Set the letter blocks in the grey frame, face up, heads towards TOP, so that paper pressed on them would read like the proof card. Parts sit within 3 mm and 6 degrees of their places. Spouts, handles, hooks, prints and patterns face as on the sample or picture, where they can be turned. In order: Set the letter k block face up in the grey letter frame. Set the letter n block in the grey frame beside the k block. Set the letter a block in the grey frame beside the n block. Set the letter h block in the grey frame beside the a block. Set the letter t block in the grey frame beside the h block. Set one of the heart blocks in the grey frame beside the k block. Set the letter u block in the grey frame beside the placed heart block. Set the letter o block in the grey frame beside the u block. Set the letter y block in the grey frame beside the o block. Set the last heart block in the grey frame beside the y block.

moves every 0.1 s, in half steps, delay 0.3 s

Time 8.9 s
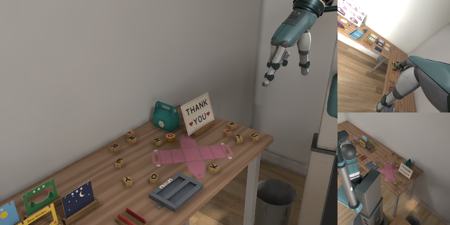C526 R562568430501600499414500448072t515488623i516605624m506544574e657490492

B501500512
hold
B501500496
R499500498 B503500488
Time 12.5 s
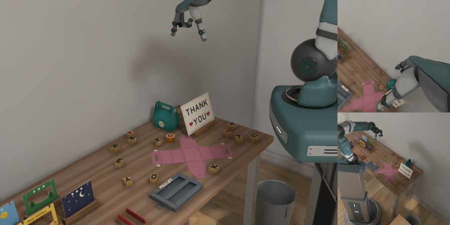C526 R513568526500600499421500562072t515488623i516605624m506544574e605490460

hold
hold
R502508506t500505501i500495501 B500500500
R506520513502502499500t500512501i500489501
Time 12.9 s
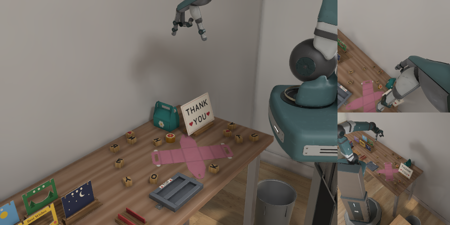C526 R513568528500600499422500563072t515488623i516605624m506544574e604490460

R512548526504502499500t500513501i500486501
R516578537506502498500t500513500i500487500
R519602544505504496500t500512500i500487500
R522614544506504495500t500513500i500487500
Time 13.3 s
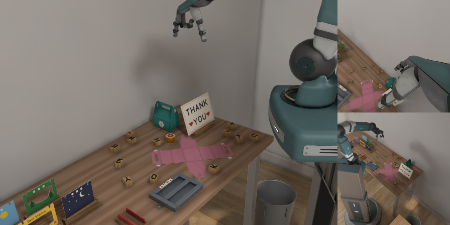C526 R514570529500600500423500564063t515493624i516599625m506544574e603490460

R525622539507502496500t500513500i500488500
R526622533507500496500t500510500i500495500
R526622525507498496500t500502500i500496500
R527624519506498495500t500502500
